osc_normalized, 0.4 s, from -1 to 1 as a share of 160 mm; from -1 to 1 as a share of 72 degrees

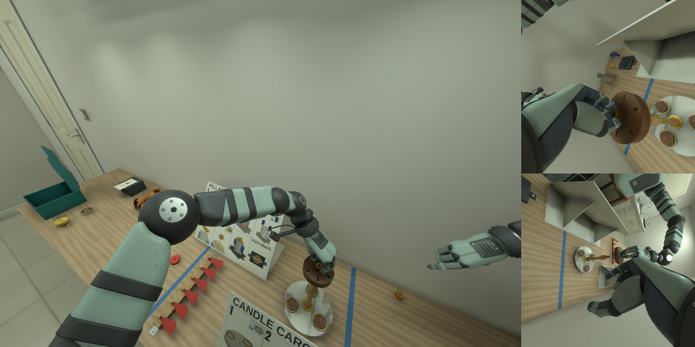R 443 -437 321, 35 11 -93, -28 96 1, 33, tips 13 7 104, 13 71 105, 5 36 62, -9 34 55. L 449 -142 268, 10 -17 -98, 71 71 -5, 7, tips 12 -26 104, 20 -49 106, 5 -42 105, -8 -36 47. Base. Camera 145 4 748, 85 7 -51, 8 -100 0

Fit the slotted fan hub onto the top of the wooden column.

[0.000, 0.000, 0.000, 0.000, 0.000, 0.000, 0.16, 0.000, 0.000, 0.000, 0.000, 0.000, 0.000, 0.000, 0.000, 0.000, 0.000, 0.000, 0.000, 0.002, -0.004, -0.046, 0.000, 0.000, 0.000, 1.00, 0.000, 0.000, 0.000, 0.000, 0.000, 0.000, 0.000, 0.000, 0.000, 0.000, 0.000, 0.000, 0.000, 0.000, 0.000]
